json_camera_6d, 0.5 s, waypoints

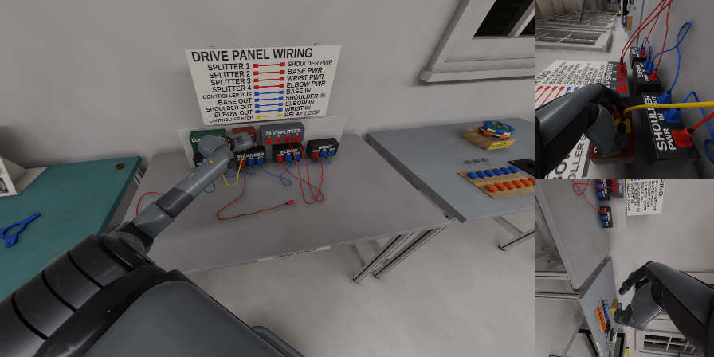R 577 136 312, 68 20 70, -33 -78 54, 17, tips 16 23 123, 26 69 125, 6 44 75, -13 40 67. L -100 -146 801, -7 -10 99, -93 37 -3, 0, tips 13 -36 106, 25 -58 108, 6 -45 63, -14 -43 56. Base. Head 30 44. Camera 598, 0 -72 -69
{"right": {"position": [0.577, 0.136, 0.312], "rotation": [-0.653, 0.596, 0.468, -0.327, -0.779, 0.536], "gripper": 0.017, "thumb": [0.016, 0.023, 0.123], "index": [0.026, 0.069, 0.125], "middle": [0.006, 0.044, 0.075], "ring": [-0.013, 0.040, 0.067]}, "left": {"position": [-0.100, -0.146, 0.801], "rotation": [0.368, 0.922, 0.119, -0.927, 0.373, -0.025], "gripper": 0.000, "thumb": [0.013, -0.036, 0.106], "index": [0.025, -0.058, 0.108], "middle": [0.006, -0.045, 0.063], "ring": [-0.014, -0.043, 0.056]}, "base": [0.000, 0.000, 0.000], "head": [0.527, 0.769]}

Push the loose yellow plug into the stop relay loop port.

{"right": {"position": [0.576, 0.134, 0.315], "rotation": [-0.653, 0.597, 0.466, -0.325, -0.777, 0.539], "gripper": 0.017, "thumb": [0.016, 0.024, 0.123], "index": [0.026, 0.069, 0.125], "middle": [0.006, 0.044, 0.075], "ring": [-0.013, 0.040, 0.067]}, "left": {"position": [-0.099, -0.140, 0.798], "rotation": [0.367, 0.922, 0.121, -0.928, 0.372, -0.023], "gripper": 0.002, "thumb": [0.013, -0.033, 0.106], "index": [0.025, -0.060, 0.109], "middle": [0.006, -0.045, 0.064], "ring": [-0.013, -0.043, 0.056]}, "base": [0.000, 0.000, -0.001], "head": [0.524, 0.769]}
